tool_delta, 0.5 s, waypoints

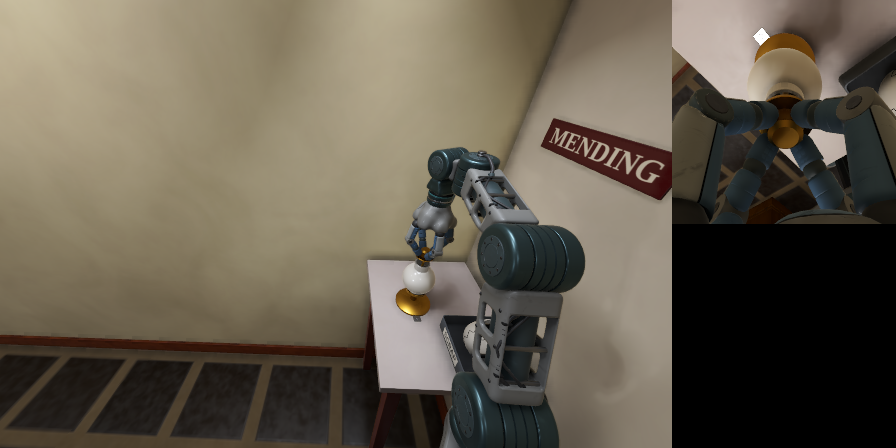R 262 463 548, 0 100 0, 6 0 -100, 22, tips 0 -20 156, 21 0 156, 0 21 156, -20 0 156. Base. Camera 694, 0 56 83, 100 0 0

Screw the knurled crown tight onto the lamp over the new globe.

R500501514500500500485t500513493i477501487m502476486r523501487 B500500500
